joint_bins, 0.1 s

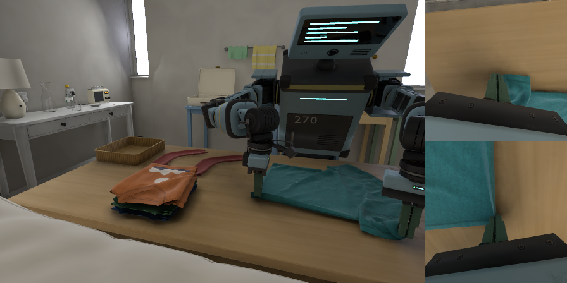R joints 110 30 -73 78 76 -97 -44, 613 -192 28, 0 0 -100, 100 0 0, 2. L joints 117 6 -78 36 76 -89 -169, 706 133 32, 4 -1 -100, -30 -95 0, 2. Torso joints 299. Base. Camera 1251 -126 354, -92 -29 -27, -30 95 0

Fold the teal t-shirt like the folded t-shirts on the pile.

128 128 128 128 128 128 128 8 128 128 128 128 128 128 130 39 128 128 128 128
